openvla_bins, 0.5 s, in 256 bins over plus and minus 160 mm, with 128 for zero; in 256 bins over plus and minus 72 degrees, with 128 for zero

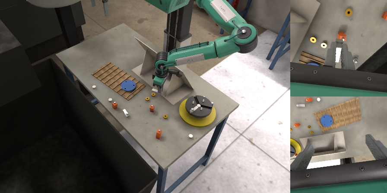R -228 -443 1193, 1 64 76, -65 -58 49, 110. L 84 -37 1297, 0 64 77, -43 69 -58, 11. Base. Camera 2023, -1 -65 -76

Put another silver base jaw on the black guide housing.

128 128 128 128 128 128 255 218 122 109 128 125 125 0 128 128 128
